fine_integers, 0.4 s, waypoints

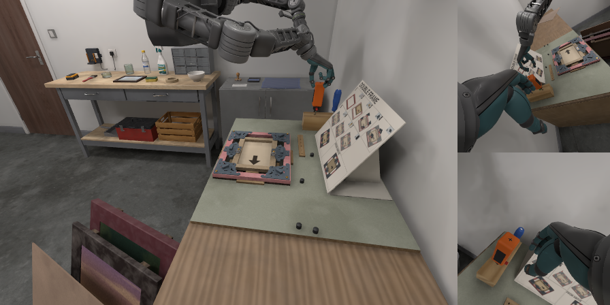R 542 158 1090, 1 7 -100, 94 34 4, 33, tips 15 21 125, 24 70 126, 7 69 126, -10 40 66. L 377 400 1196, 1 0 -100, -57 82 -1, 80, tips 14 0 125, 23 -94 126, 6 -94 125, -10 -40 66. Base. Camera 691 -943 1392, -42 75 -52, 88 47 -5
54248,15819,108954,-17862,-25494,-988,3297,1539,2147,12489,2362,6975,12580,651,6913,12576,-976,4013,6594,37735,39974,119561,-9375,29863,-70,7958,1445,40,12456,2342,-9440,12563,601,-9395,12541,-990,-4017,6584,0,0,0

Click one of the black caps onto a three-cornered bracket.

55437,6285,105623,-14932,-27295,-700,2524,1534,2612,12392,2359,6759,12477,650,6680,12570,-977,4013,6604,37757,39970,119568,-9374,29864,-63,7963,1437,-43,12459,2341,-9457,12561,600,-9412,12542,-990,-4014,6510,2,13,3
